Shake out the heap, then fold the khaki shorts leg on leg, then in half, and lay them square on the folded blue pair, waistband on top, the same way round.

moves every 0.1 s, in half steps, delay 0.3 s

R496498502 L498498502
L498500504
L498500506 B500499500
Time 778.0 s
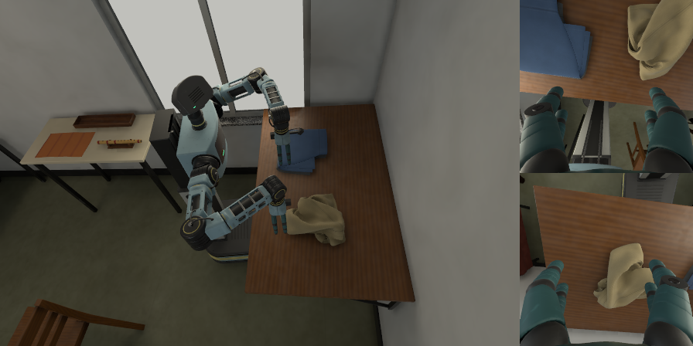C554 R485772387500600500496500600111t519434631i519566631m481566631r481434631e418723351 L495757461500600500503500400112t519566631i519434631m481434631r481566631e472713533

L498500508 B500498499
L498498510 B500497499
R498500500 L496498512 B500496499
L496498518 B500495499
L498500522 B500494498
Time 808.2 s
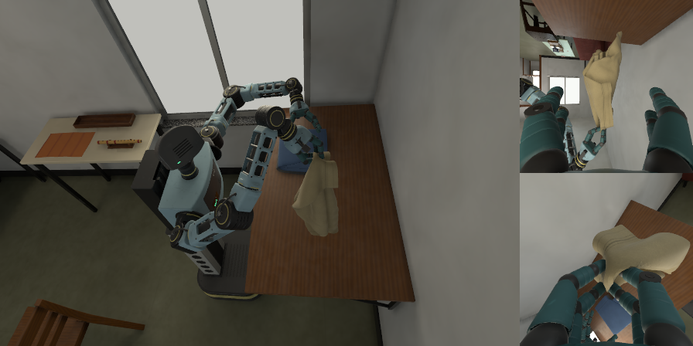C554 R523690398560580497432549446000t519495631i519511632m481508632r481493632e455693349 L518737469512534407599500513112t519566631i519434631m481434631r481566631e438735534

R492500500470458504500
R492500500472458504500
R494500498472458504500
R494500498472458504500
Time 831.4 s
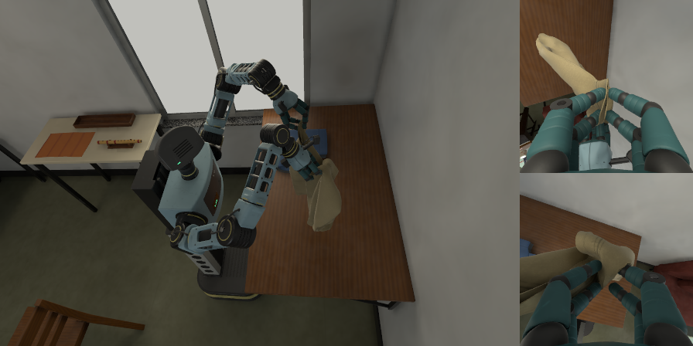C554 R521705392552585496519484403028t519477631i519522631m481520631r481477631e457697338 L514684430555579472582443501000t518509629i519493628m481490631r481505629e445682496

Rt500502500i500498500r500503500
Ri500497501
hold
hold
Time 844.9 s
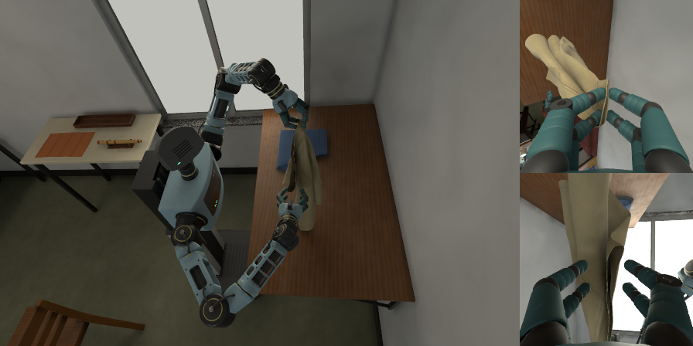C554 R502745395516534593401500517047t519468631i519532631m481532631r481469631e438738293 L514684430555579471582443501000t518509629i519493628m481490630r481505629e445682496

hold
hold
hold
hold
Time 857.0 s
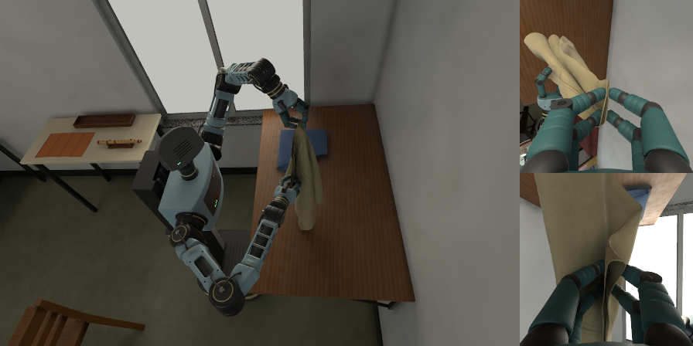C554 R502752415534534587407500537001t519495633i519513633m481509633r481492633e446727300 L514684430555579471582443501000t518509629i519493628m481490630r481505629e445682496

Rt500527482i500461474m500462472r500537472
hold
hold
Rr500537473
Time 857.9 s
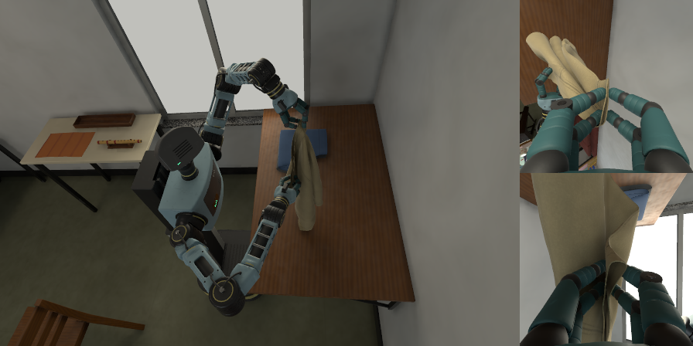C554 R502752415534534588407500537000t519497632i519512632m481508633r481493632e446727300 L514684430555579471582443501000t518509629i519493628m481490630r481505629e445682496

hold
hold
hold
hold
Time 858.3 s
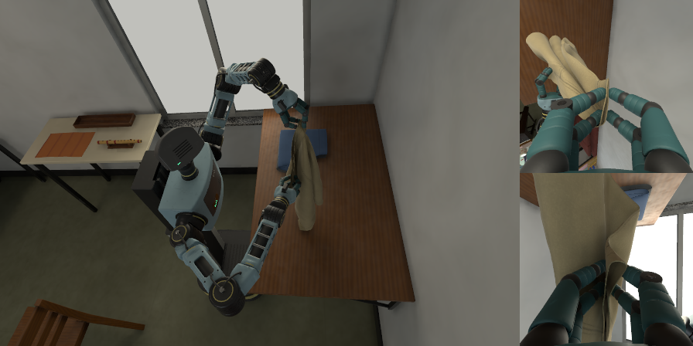C554 R502752415534534588407500537000t519497632i519512632m481508633r481493632e446727300 L514684430555579471582443501000t518509629i519493628m481490630r481505629e445682496

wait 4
R498496492496502498500 L496498502500500500500
R498492484492502496500 L496498502502500500500
R498484470488504494500 L496500502
R498478460482504490500 L496500500504498498500
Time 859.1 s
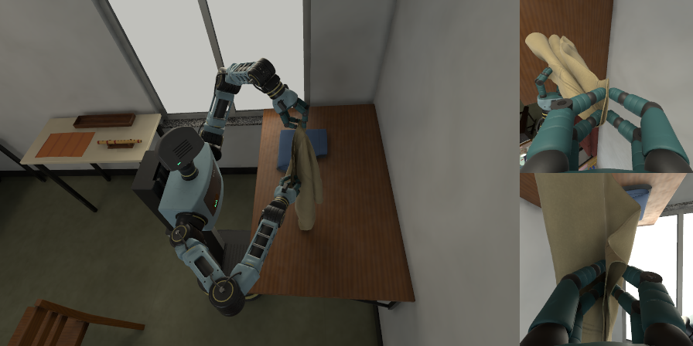C554 R502752415534534588407500537000t519497632i519512632m481508633r481493632e446727300 L514684430555579471582443501000t518509629i519493628m481490630r481505629e445682496

R498472446478504488500 L496502502504498498500
R498466436472504486500 L496504502506498498500
R498460432470506484500 L496504504506498500500
R498456432468506484500 L496506504506498500500
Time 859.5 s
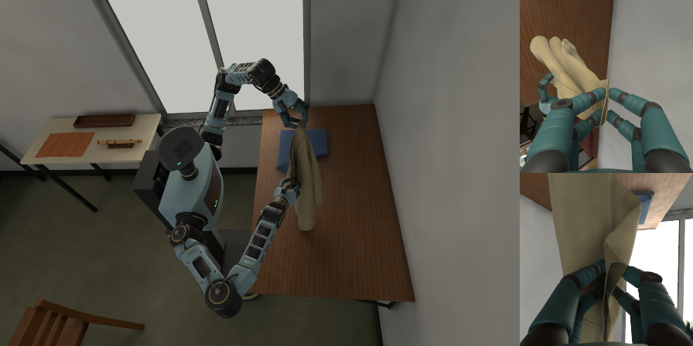C554 R502749410538539584408506538000t519496632i519512632m481508633r481493632e442725297 L514685430555579473582443500000t518509629i519493628m481490630r481505629e444682496

R498454436468506484500 L496506504506498500500
R498452438468506484500 L496506504508498498500
R498450440468506484500 L496506506508498498500e510502498
R498450442468508484500 L496504506508498498500
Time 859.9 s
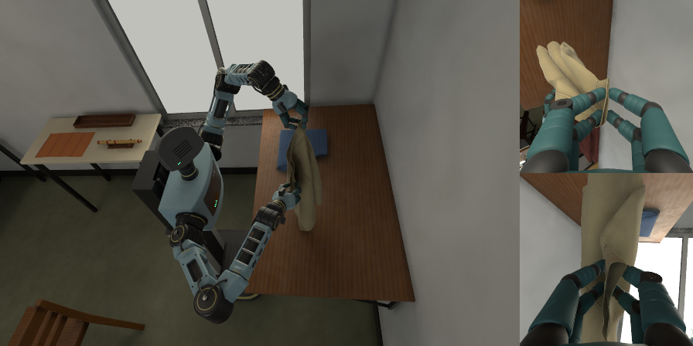C554 R503744399544548576410520539000t519496632i519512632m481508633r481493632e435722294 L514686430555580476582443499000t518509629i519493628m481490630r481505629e444682495

R500448446468508484500t500527483 L496504506506498500500
R500446450468508484500 L496504506506498500500
R498444456466506486500e488468506 L496506506506498500500
R498442460466506488500e492462510 L496506506506498498500
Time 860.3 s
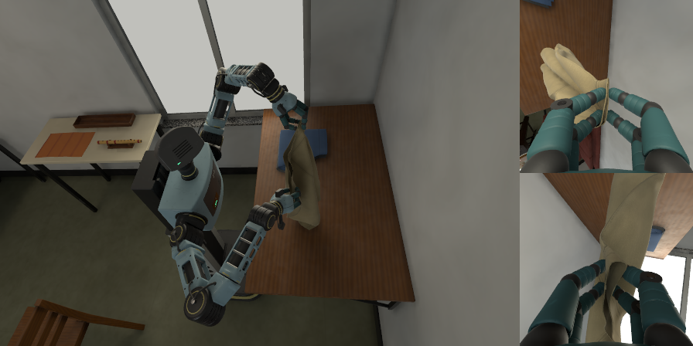C554 R503736389551556565414534537000t519496632i519512632m481508633r481493632e430719292 L514687431556580480582442497000t518509629i519493628m481490630r481505629e445682495

R500440462464506494500 L496506506506498498500
R502438464462506498500 L496504506506498500500
R504436466462508500500 L496504506506498500500
R504434468462508502500 L498504506506498500500
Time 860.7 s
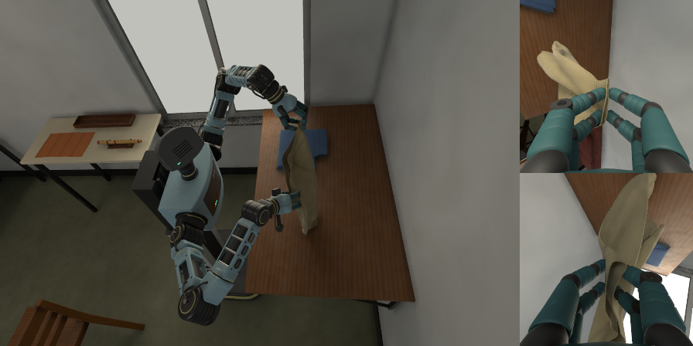C554 R503728381557563553418547533000t519496632i519512632m481508633r481493632e429714293 L514688432557581484582442496000t518509629i519493628m481490630r481505629e445682495

R504430470462508504500 L498506506506498500500
R504426472462508504500 L498506508506498500500
R506424476462508504500 L496506508506498500500
R508424478460508502500 L496506508506498498500
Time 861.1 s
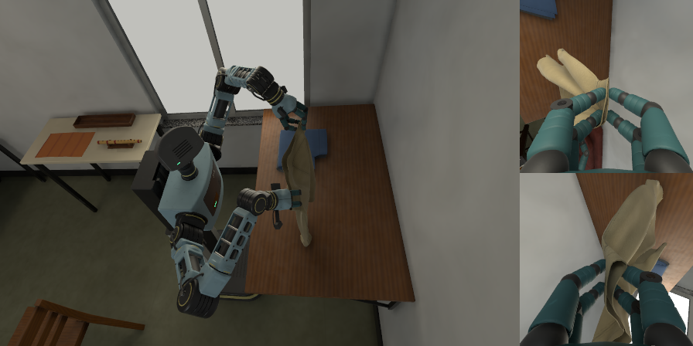C554 R504718375559572537419553525000t519496632i519512632m481508633r481493632e431706298 L514689432557581487582442495000t518509629i519493628m481490630r481505629e445681495

R510422480460508502500 L498506508506498498500
R510422482462508502500e512438568 L498506508506498500500
R508426486466508502500 L498504508506498500500
R506434488470506502500 L498504506506498500500
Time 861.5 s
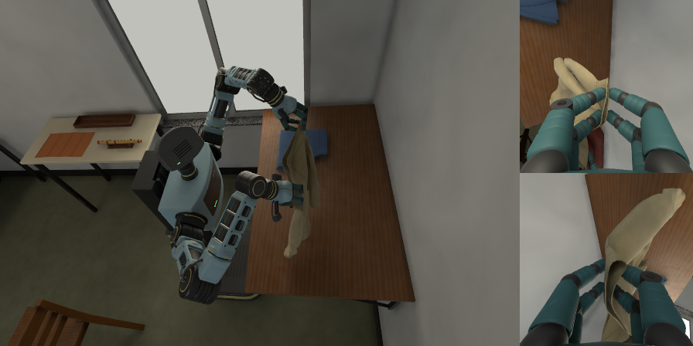C554 R506707370558579519419556517000t519496632i519512632m481508633r481493632e434697306 L514690433557582491581442494000t518509629i519493628m481490630r481505629e445681495

R504446492476506500500 L496502504
R502460494482504500500 L496502502
R500476498
hold
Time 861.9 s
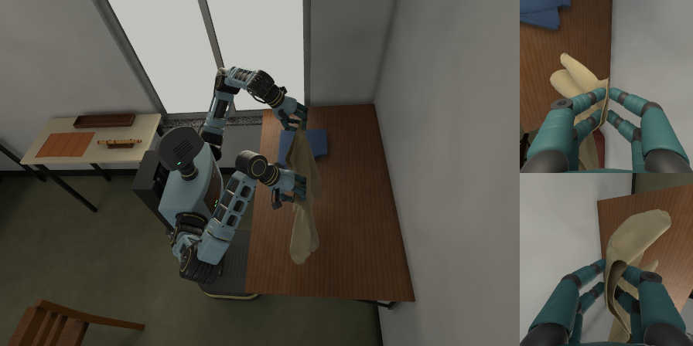C554 R508696367557582502418557509000t519496632i519512632m481508633r481493632e435689316 L514691435557582494582443493000t518509629i519493628m481490630r481505629e445681494

R498494500
R498496500498500498500
hold
hold
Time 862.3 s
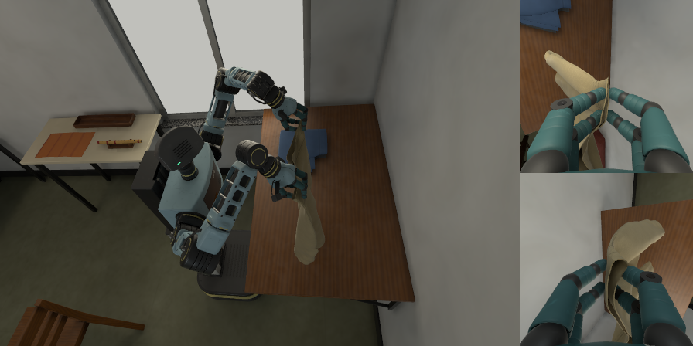C554 R508692367557582496418557507000t519496632i519512632m481508633r481493632e436687319 L514692435557582495582443493000t518509629i519493628m481490630r481505629e444681494

hold
L498498502
L498498504
hold
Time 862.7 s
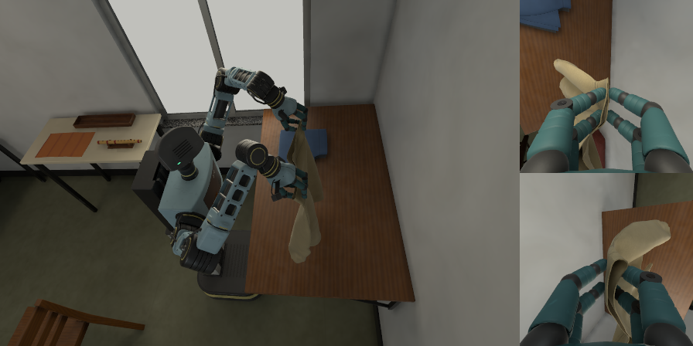C554 R508692366557582495418557507000t519496632i519512632m481507633r481493632e436687319 L514692435557582495582443493000t518509629i519493628m481490630r481505629e444681494

hold
hold
hold
hold
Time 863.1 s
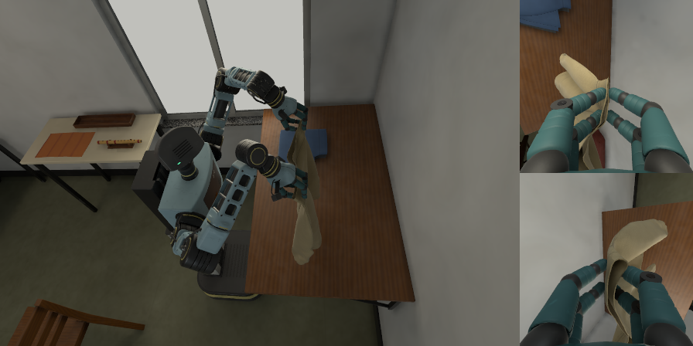C554 R508692367557582495418558507000t519496632i519512632m481507633r481493632e436687319 L514692435557582495582443493000t518509629i519493628m481490630r481505629e445681494

hold
hold
hold
hold
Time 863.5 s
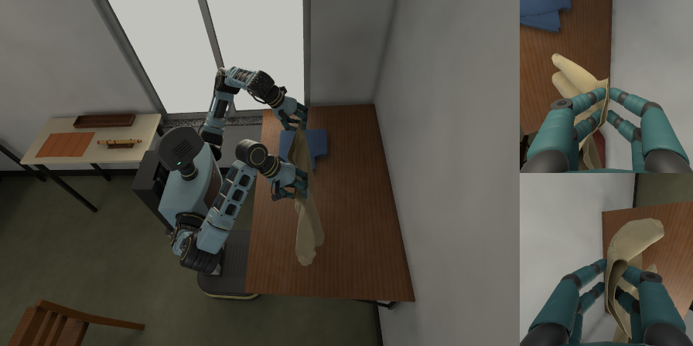C554 R508692367557582495418558507000t519496632i519512632m481507633r481493632e436687319 L514692435557582495582443493000t518509629i519493628m481490630r481505629e444681494

hold
hold
hold
hold
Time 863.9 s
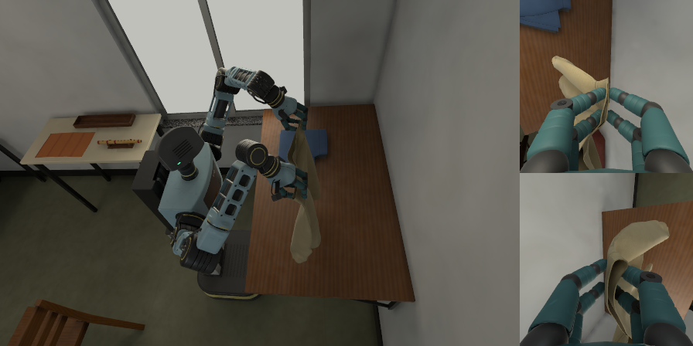C554 R508692367557582495418558507000t519496632i519512632m481507633r481493632e436687319 L514692435557582495582443493000t518509629i519493628m481490630r481505629e444681494

hold
hold
hold
hold
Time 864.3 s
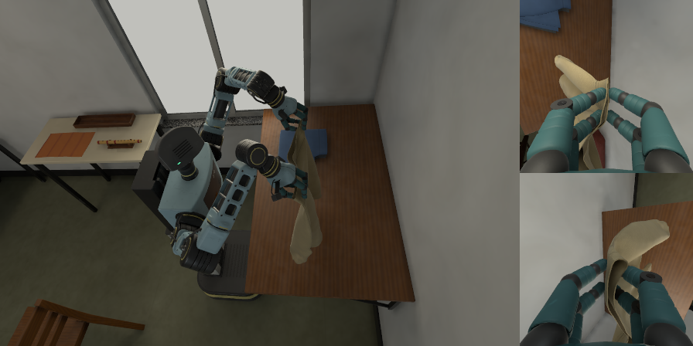C554 R508692367557582495418558507000t519496632i519512632m481507633r481493632e436687319 L514692435557582495582443493000t518509629i519493628m481490630r481505629e444681494

hold
hold
hold
hold
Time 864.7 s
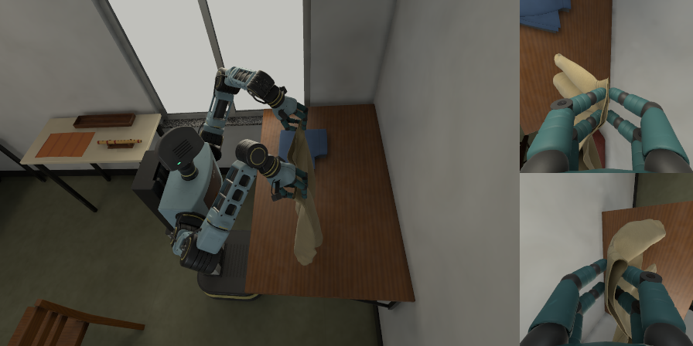C554 R508692367557582495418558507000t519496632i519512632m481508633r481493632e436687319 L514692435557582495582443493000t518509629i519493628m481490630r481505629e444681494

hold
hold
hold
hold
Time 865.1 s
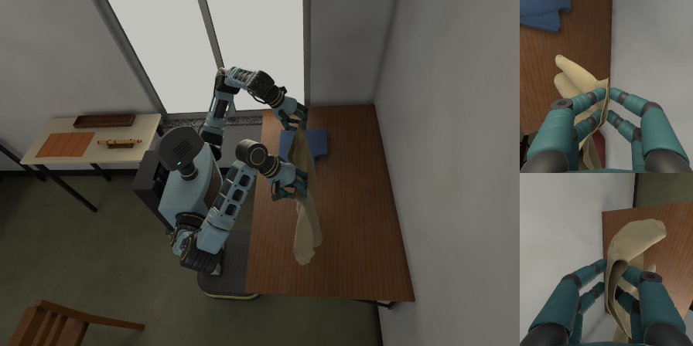C554 R508692367557582495418558507000t519496632i519512632m481507633r481493632e436687319 L514692435557582495582443493000t518509629i519493628m481490630r481505629e444681494

hold
hold
hold
hold
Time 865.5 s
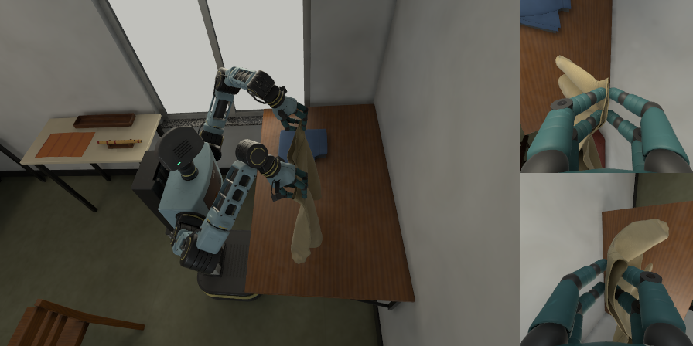C554 R508692367557582495418558507000t519496632i519512632m481507633r481493632e436687319 L514692435557582495582443493000t518509629i519493628m481490630r481505629e444681494

hold
hold
hold
hold
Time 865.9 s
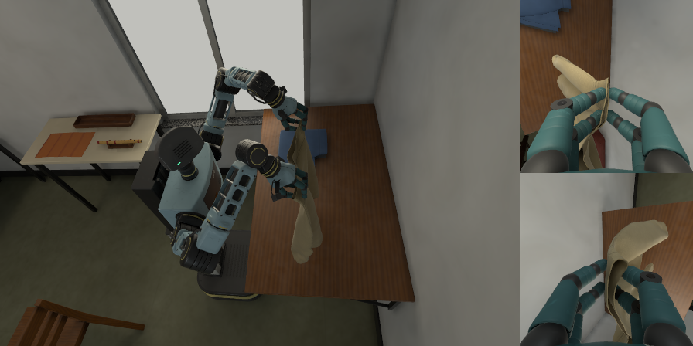C554 R508692367557582495418558507000t519496632i519512632m481507633r481493632e436687319 L514692435557582495582443493000t518509629i519493628m481490630r481505629e444681494

hold
hold
hold
hold
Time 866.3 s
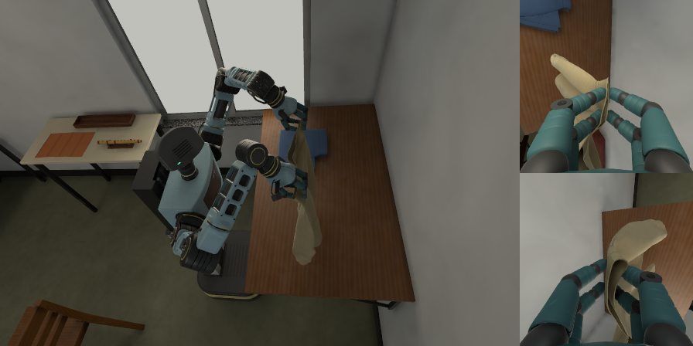C554 R508692367557582495418558507000t519496632i519512632m481507633r481493632e436687319 L514692435557582495582443493000t518509629i519493628m481490630r481505629e444681494

hold
hold
hold
hold
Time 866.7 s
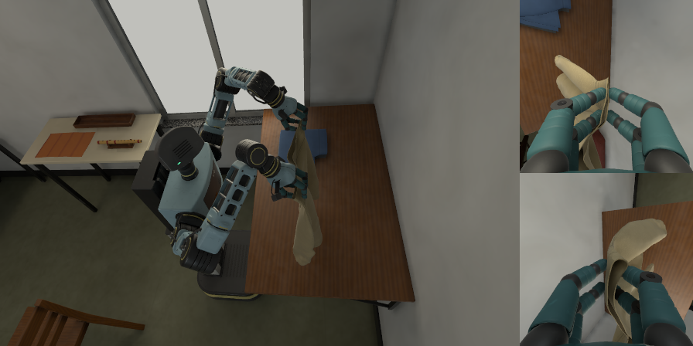C554 R508692367557582495418558507000t519496632i519512632m481507633r481493632e436687319 L514692435557582495582443493000t518509629i519493628m481490630r481505629e444681494

hold
hold
hold
hold
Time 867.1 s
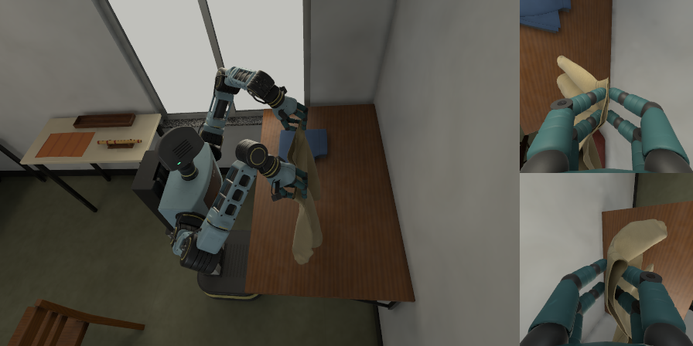C554 R508692367557582495418558507000t519496632i519512632m481507633r481493632e436687319 L514692435557582495582443493000t518509629i519493628m481490630r481505629e444681494

hold
hold
hold
hold
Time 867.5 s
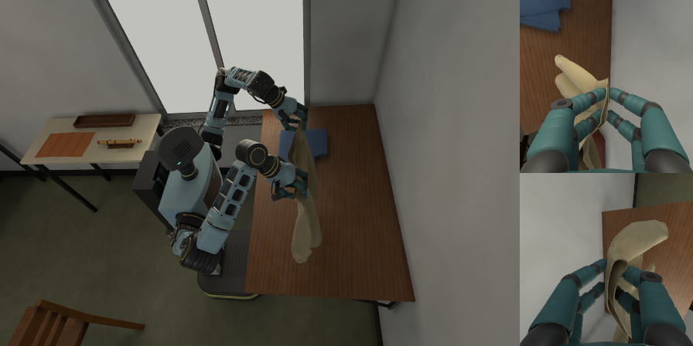C554 R508692367557582495418558507000t519496632i519512632m481507633r481493632e436687319 L514692435557582495582443493000t518509629i519493628m481490630r481505629e444681494

hold
hold
hold
hold
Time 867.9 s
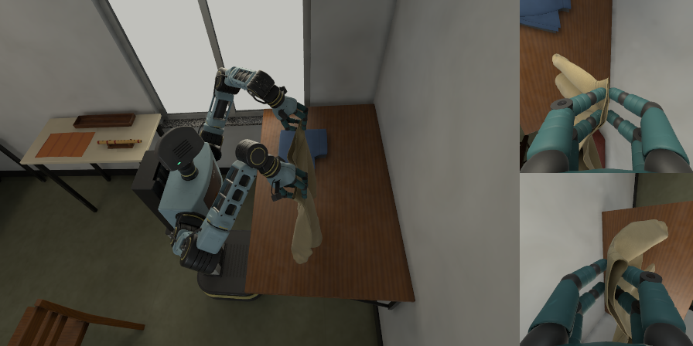C554 R508692367557582495418558507000t519496632i519512632m481508633r481493632e436687319 L514692435557582495582443493000t518509629i519493628m481490630r481505629e444681494

hold
hold
hold
hold
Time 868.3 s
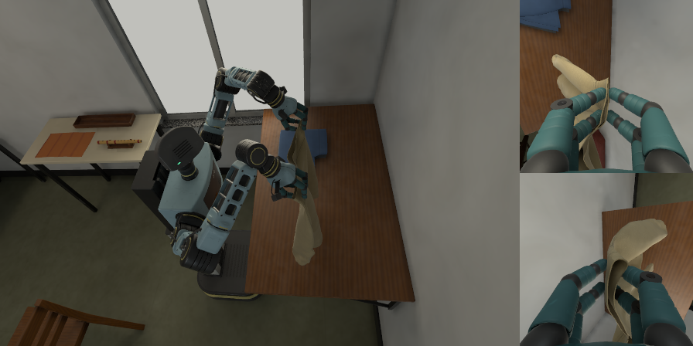C554 R508692367557582495418558507000t519496632i519512632m481507633r481493632e436687319 L514692435557582495582443493000t518509629i519493628m481490630r481505629e444681494

hold
hold
hold
hold
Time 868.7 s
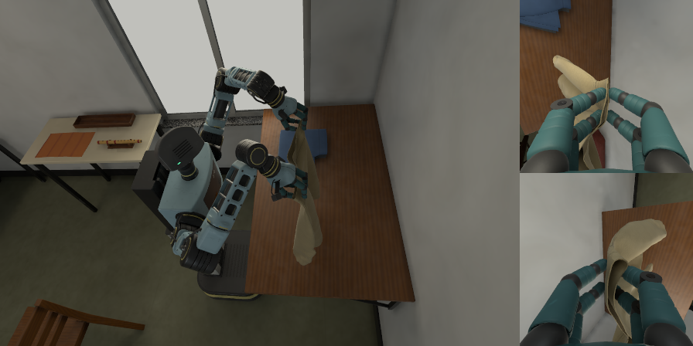C554 R508692367557582495418558507000t519496632i519512632m481507633r481493632e436687319 L514692435557582495582443493000t518509629i519493628m481490630r481505629e444681494

hold
hold
hold
hold
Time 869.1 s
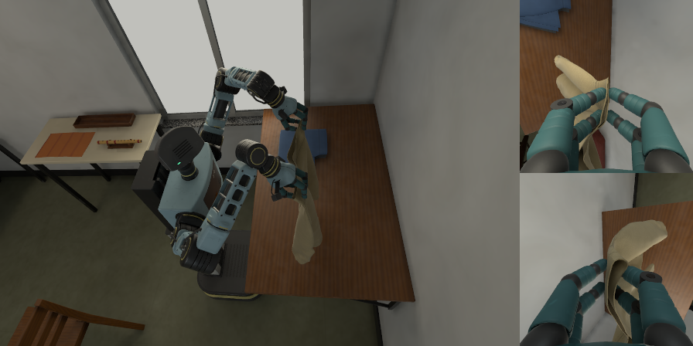C554 R508692367557582495418558507000t519496632i519512632m481508633r481493632e436687319 L514692435557582495582443493000t518509629i519493628m481490630r481505629e444681494

hold
hold
hold
hold
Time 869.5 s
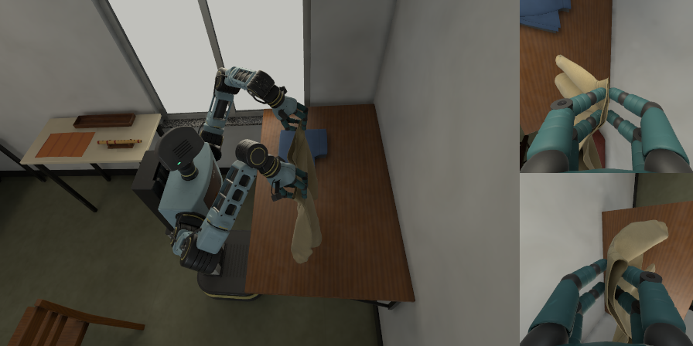C554 R508692367557582495418558507000t519496632i519512632m481507633r481493632e436687319 L514692435557582495582443493000t518509629i519493628m481490630r481505629e444681494

hold
hold
hold
hold
hold
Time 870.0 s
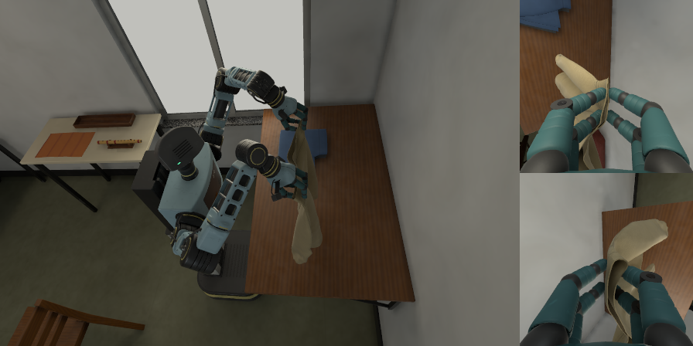C554 R508692367557582495418558507000t519496632i519512632m481507633r481493632e436687319 L514692435557582495582443493000t518509629i519493628m481490630r481505629e444681494

hold
hold
hold
hold
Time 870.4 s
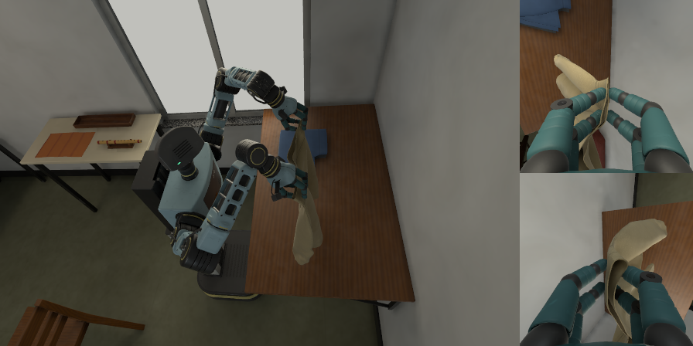C554 R508692367557582495418558507000t519496632i519512632m481507633r481493632e436687319 L514692435557582495582443493000t518509629i519493628m481490630r481505629e444681494

hold
hold
hold
hold
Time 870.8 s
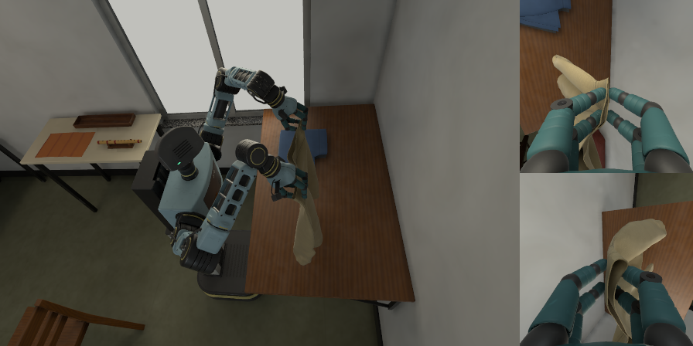C554 R508692367557582495418558507000t519496632i519512632m481508633r481493632e436687319 L514692435557582495582443493000t518509629i519493628m481490630r481505629e444681494

hold
hold
hold
hold
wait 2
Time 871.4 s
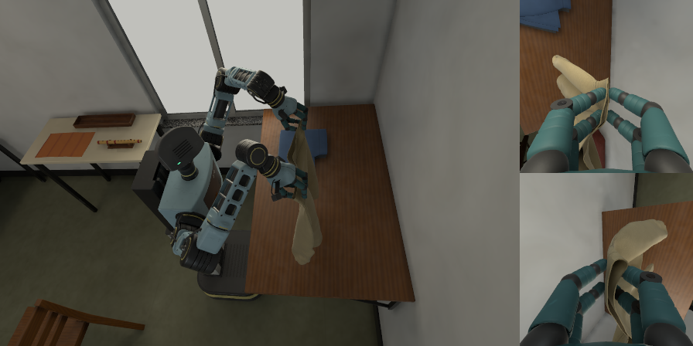C554 R508692367557582495418558507000t519496632i519512632m481507633r481493632e436687319 L514692435557582495582443493000t518509629i519493628m481490630r481505629e444681494

R492498496 L492498508
R486498490 L488498512
R482498486 L484498518
R480498486 L482498518
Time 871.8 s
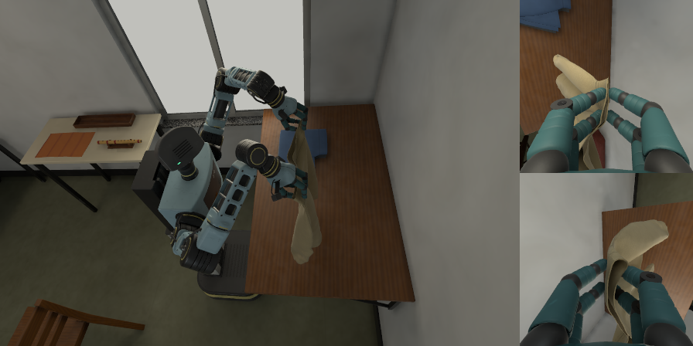C554 R508692367557582495418558507000t519496632i519512632m481507633r481493632e436687319 L514692435557582495582443493000t518509629i519493628m481490630r481505629e444681495

R484498490 L486498514
hold
hold
hold
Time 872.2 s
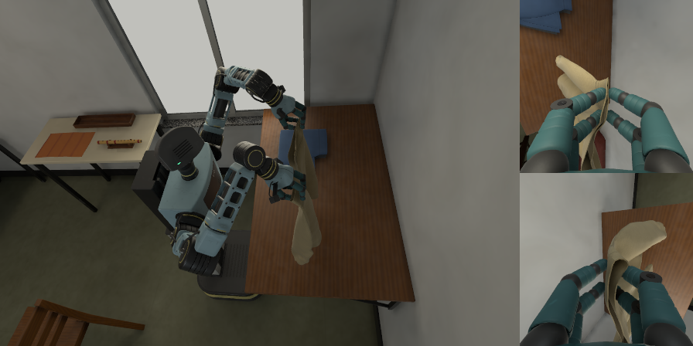C554 R506692364558582495419558507000t519496632i519512632m481508633r481493632e434688317 L512692438557582495581442493000t518509629i519493628m481490630r481505629e443682497

hold
hold
hold
R494498498
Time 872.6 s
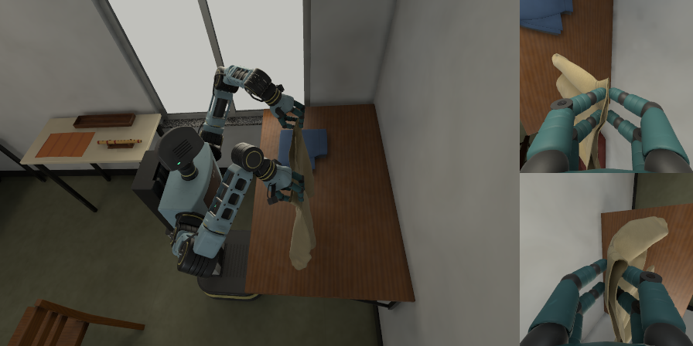C554 R506692364557582495418558507000t519496632i519512632m481508633r481493632e434688316 L512692438557582495582443493000t518509629i519493628m481490630r481505629e443682498

hold
hold
hold
hold
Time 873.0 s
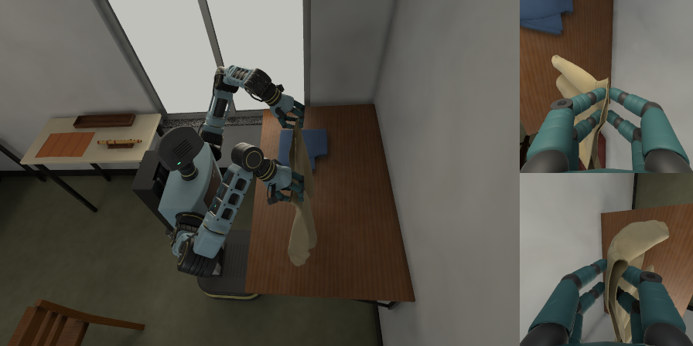C554 R506692364557582495418558507000t519496632i519512632m481508633r481493632e434688316 L512692438557582495582443493000t518509629i519493628m481490630r481505629e443682498

hold
hold
hold
hold
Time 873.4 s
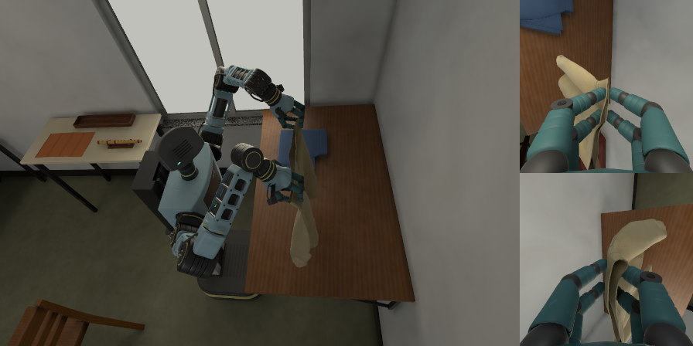C554 R505692364557582495418558507000t519496632i519512632m481508633r481493632e434688316 L512692438557582495582443493000t518509629i519493628m481490630r481505629e443682498

hold
hold
hold
hold
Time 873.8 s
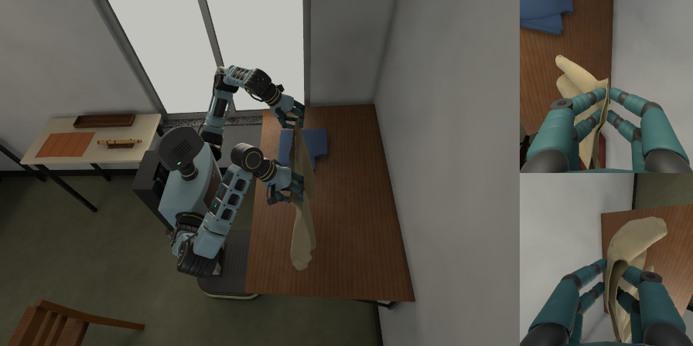C554 R505692364557582495418558507000t519496632i519512632m481508633r481493632e434688316 L512692438557582495582443493000t518509629i519493628m481490630r481505629e443682498

hold
hold
hold
hold
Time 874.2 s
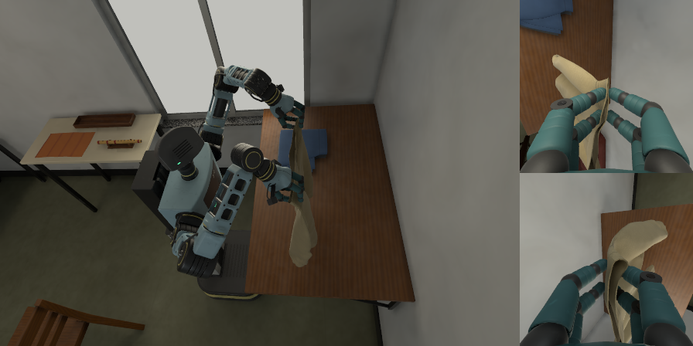C554 R505692364557582495418558507000t519496632i519512632m481508633r481493632e434688316 L512692438557582495582443493000t518509629i519493628m481490630r481505629e443682498

hold
hold
hold
hold
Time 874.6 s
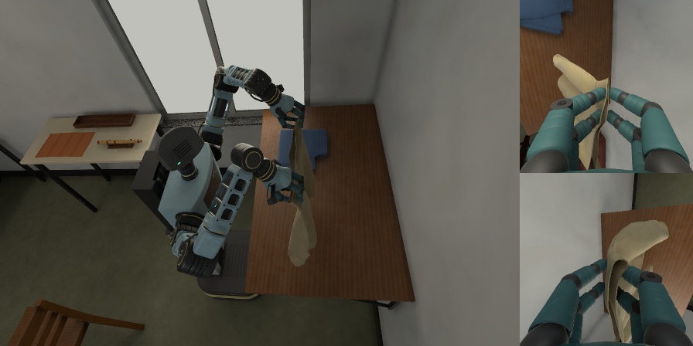C554 R505692364557582495418558507000t519496632i519512632m481508633r481493632e434688316 L512692438557582495582443493000t518509629i519493628m481490630r481505629e443682498

hold
hold
hold
hold
